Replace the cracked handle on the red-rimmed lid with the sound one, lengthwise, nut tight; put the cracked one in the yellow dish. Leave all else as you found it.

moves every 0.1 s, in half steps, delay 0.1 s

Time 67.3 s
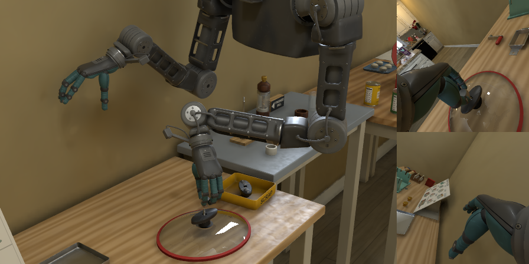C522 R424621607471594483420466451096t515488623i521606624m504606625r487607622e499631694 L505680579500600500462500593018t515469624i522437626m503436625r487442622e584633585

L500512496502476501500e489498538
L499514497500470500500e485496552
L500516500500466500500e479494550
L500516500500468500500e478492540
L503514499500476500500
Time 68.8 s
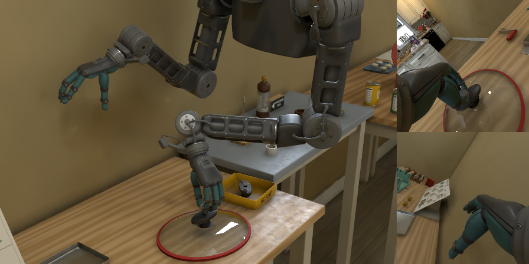C522 R423621607471594483420466451096t515488623i521606624m504606625r487607622e499631694 L505685579499600500454500589017t515470624i521438625m504437625r487442622e583632590

L499502502500610500500
L499502502500610500500e561480383
L499502502500610500500
L499502502500610500500
L499502502500610500500e530448369
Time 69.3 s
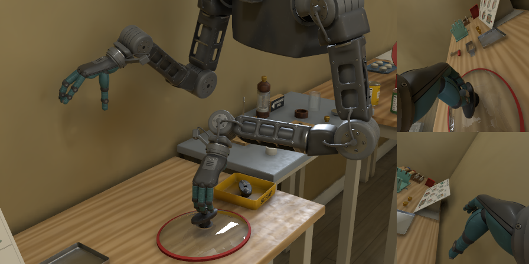C522 R424621607471594483420466451096t515488623i521606624m504606625r487607622e499631694 L504685579500600500546500589018t516470625i521438625m504438625r487442622e599629564

L499502502500612500500
L501502503500612500500
L501502503502610501500
L501502503502608501500e463424391
L501502503502602501500
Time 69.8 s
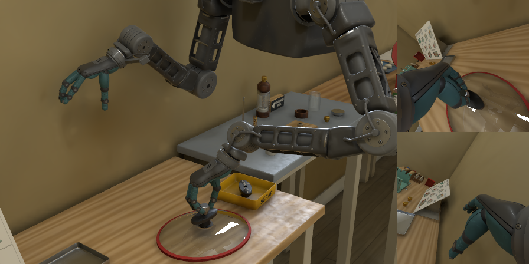C522 R424621607471594483420466451096t515488623i521606624m504606625r487607622e499631694 L505685579501600499599499510018t516471625i521439625m504438625r487442622e602614533

L501502503502596501500
L501502503502588501500
L501502503501580498500
L501502503501574498500
L502502501502572501500
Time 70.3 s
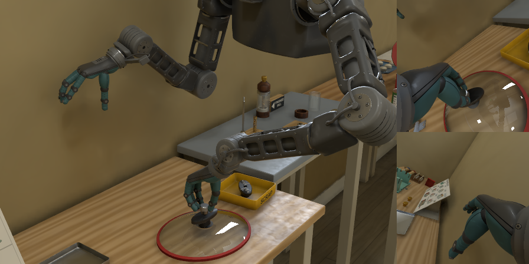C522 R424621607471594483420466451096t515488623i521606624m504606625r487607622e499631694 L505685579500600499575499434018t516471625i521439625m504438625r487442622e585596513

L500502500500572500500
L500502500500572500500
L500502500501580498500
L502502501501594498500t499479493m500504498
L502502501500606500500
